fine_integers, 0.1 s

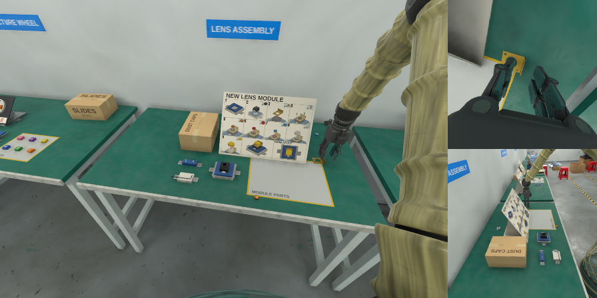R 671 -656 53, 0 0 -100, -33 -94 0, 38. Base. Camera 132 -22 668, 73 -19 -65, -25 -97 0
67101,-65574,5322,-30933,5297,3,3832,0,0,0

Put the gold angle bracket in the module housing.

67539,-65637,3746,-30934,5298,14,3046,-5,1,-1
